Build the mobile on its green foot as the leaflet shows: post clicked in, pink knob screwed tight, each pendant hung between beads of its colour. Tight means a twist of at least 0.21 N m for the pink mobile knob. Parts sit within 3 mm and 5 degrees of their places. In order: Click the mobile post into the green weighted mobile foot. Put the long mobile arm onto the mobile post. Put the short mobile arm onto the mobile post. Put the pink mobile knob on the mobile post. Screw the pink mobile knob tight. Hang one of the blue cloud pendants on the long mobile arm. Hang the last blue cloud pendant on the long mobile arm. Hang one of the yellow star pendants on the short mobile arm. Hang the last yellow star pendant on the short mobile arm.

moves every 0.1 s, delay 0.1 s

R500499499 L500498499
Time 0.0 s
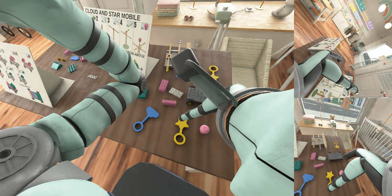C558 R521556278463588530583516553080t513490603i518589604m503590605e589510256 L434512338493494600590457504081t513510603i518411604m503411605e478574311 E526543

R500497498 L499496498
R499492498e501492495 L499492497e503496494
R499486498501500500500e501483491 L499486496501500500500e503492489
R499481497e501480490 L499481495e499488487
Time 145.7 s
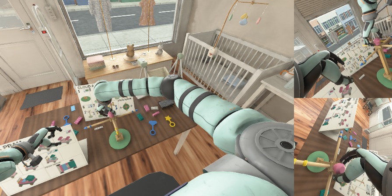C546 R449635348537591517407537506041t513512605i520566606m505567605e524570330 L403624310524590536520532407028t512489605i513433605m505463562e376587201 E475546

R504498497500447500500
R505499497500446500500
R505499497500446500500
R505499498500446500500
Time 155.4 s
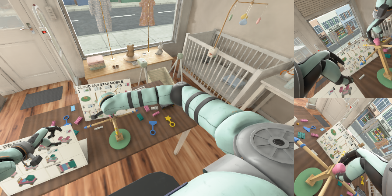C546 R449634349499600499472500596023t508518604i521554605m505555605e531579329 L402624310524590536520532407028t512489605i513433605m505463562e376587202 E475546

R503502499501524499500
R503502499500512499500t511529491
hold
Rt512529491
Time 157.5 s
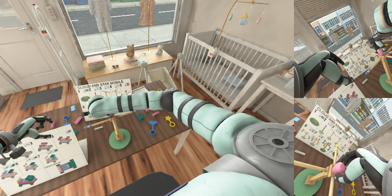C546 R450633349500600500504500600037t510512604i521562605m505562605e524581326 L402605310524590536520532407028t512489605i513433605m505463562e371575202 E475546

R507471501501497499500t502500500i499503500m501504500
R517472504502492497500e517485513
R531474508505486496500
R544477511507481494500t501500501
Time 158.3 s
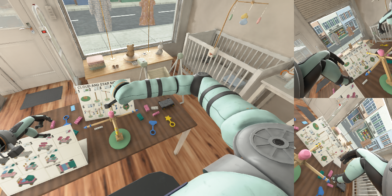C546 R478612357509598518461487591044t513511605i520568605m506568605e563568334 L402605310524590536519532407028t512489605i513433605m505463562e371575202 E475546

R554483514509477492500
R545486511507480493500
R531490508505486495500
R518494504502492497500 L500499499
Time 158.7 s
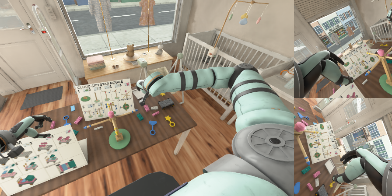C546 R499606363511593534432482571044t513511605i520568605m506568605e585557328 L402605310524590536519532407028t512489605i513433605m505463562e370575203 E475546

R507497502
R501499500500499500500
hold
R501498499
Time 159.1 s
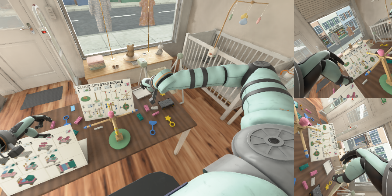C546 R502605365511593535428483567044t513511605i520568605m506568605e587556327 L402605310524590536519532407028t512489605i513433605m505463562e371575203 E475546

hold
hold
L501498498
hold
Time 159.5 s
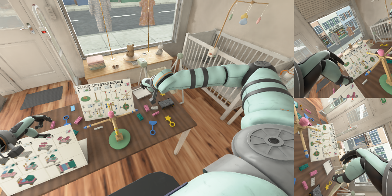C546 R502605364511593535428483567044t513511605i520568605m506568605e588556327 L402605310524590536519532407028t512489605i513433605m505463562e371575202 E475546

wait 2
R500501499 L501500499
R501506499e500515499 L501506499e500507500
R501514499e501529498 L501514499e500515501
R501521499e500536498 L501521499e500521501
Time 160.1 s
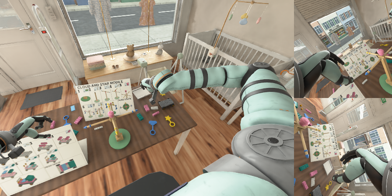C546 R502606364511593535428483567044t513511605i520568605m506568605e588558327 L402606310524590536519532407028t512489605i513433605m505463562e371575202 E475546

R501523500e500536499 L501523499e500523501
R500522500e500533499 L500521499e500523501
R500519499e499529500 L500518499e499521501
R501518499e500528500 L501518499e499519501
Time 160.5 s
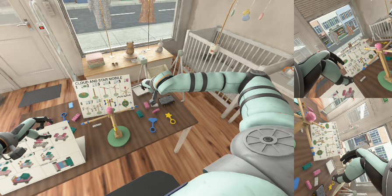C547 R502607363511593535428483567044t513511605i520568605m506568605e589566325 L403607308524590536519532407028t512489605i513433605m505463562e371577201 E475546

R501518499e500528500 L501519499e499520502
R501519499e499529500 L500519499e499520501
R501518499e499528501 L500518499e498519501
R500515499e499528501 L501515499e498518502
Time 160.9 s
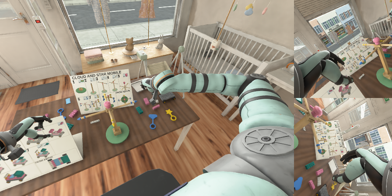C548 R503607362511593535428483567044t513511605i520568605m506568605e590569323 L403606307524590536519532407028t512489605i513433605m505463562e371576200 E475546

R500511499e499526502 L501511499e497516502
Re500518500
hold
R501498498
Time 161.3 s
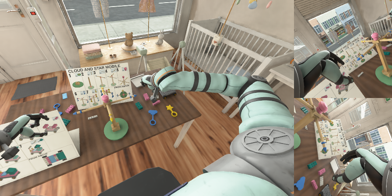C549 R504603360511593535428483567044t513511605i520568605m506568605e591569321 L405603305524590536520532407028t512489605i513433605m505463562e371572198 E475546

hold
hold
hold
Rt500499500i499502501m500498499
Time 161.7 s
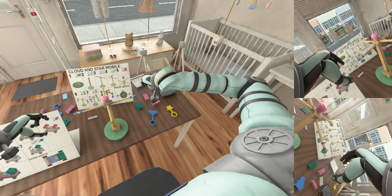C548 R504604360511593535428483567044t513511605i520568605m506568605e590570321 L404603305524590536519532407028t512489605i513433605m505463562e371573198 E475546

Rt500493500i498509501m499486493
Rt500485500i496516500m499473478
Rt500482499i495517498m500473464
Rt500486498i495512497m502484470
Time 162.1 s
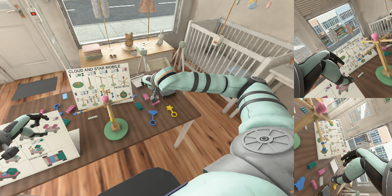C548 R504604360511593535428483567048t513504605i518577606m503552596e590570321 L404604305524590536519532407028t512489605i513433605m505463562e371573198 E475546

Rm501495481
hold
Rm500500496
Rt500499500
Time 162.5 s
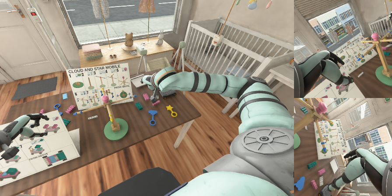C548 R504604360511593535428483567060t513490603i513589603m505536563e590570321 L404604305524590536519532407028t512489605i513433605m505463562e371573198 E475546

Rt500505501i499495501
R502499500501497499500t500510499i499488497
R504501503503492497500t500513494i500482488
R508508506506486495500t500513488i500486488
R511518509507481494500t501510488i501490491
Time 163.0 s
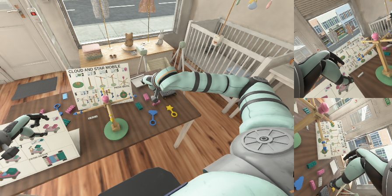C548 R505605361511591539422483560039t513502601i513572597m505536563e594568319 L404604305524590536519532407028t512489605i513433605m505463562e371573198 E475546

R512532510507479493500t501511492i501490497
R512545511508479493500t501511496i501493499
R511554510507482495500t501509499i501495500
R509559507505485496500t500503500i500497500
